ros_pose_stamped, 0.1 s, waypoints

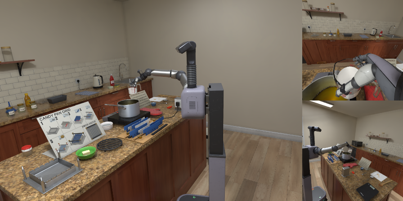R 625 -376 312, 54 46 -71, 65 -76 0, 81, tips 12 -11 103, 18 92 103, 3 88 105, -11 84 103. Base. Camera -45 1419 657, 26 -93 -26, -97 -25 -8
pose: {position: {x: 0.6247, y: -0.3764, z: 0.3121}, orientation: {x: -0.867, y: -0.318, z: -0.359, w: 0.131}}
gripper: {position: 0.0806}
thumb: {thumb_x: 0.0117, thumb_y: -0.0109, thumb_z: 0.1030}
index: {index_x: 0.0177, index_y: 0.0917, index_z: 0.1030}
middle: {middle_x: 0.0029, middle_y: 0.0883, middle_z: 0.1054}
ring: {ring_x: -0.0110, ring_y: 0.0845, ring_z: 0.1025}
base: {forward: 0.0000, left: 0.0000, turn_left: 0.000}

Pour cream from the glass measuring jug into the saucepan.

pose: {position: {x: 0.5769, y: -0.3432, z: 0.2921}, orientation: {x: -0.817, y: -0.430, z: -0.339, w: 0.178}}
gripper: {position: 0.0738}
thumb: {thumb_x: 0.0131, thumb_y: 0.0221, thumb_z: 0.1072}
index: {index_x: 0.0151, index_y: 0.0681, index_z: 0.1077}
middle: {middle_x: 0.0050, middle_y: 0.0780, middle_z: 0.1057}
ring: {ring_x: -0.0098, ring_y: 0.0772, ring_z: 0.1035}
